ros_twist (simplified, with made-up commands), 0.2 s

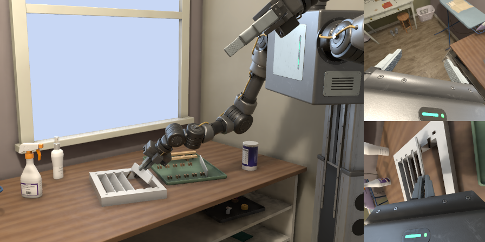R 561 -382 76, 58 -34 -74, -81 -13 -57, 5. L 474 497 609, 79 7 -61, -9 -97 -23, 110. Base. Camera 742 1266 630, -20 -96 -21, -98 20 1

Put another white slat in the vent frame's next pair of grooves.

right_twist: {linear: {x: 0.007, y: 0.000, z: -0.008}, angular: {x: 0.00, y: 0.00, z: 0.00}}
right_gripper: {position: 0.000}
left_twist: {linear: {x: 0.000, y: 0.000, z: 0.000}, angular: {x: 0.00, y: 0.00, z: 0.00}}
left_gripper: {position: 0.110}
cmd_vel: {linear: {x: 0.000, y: 0.000}, angular: {z: 0.00}}
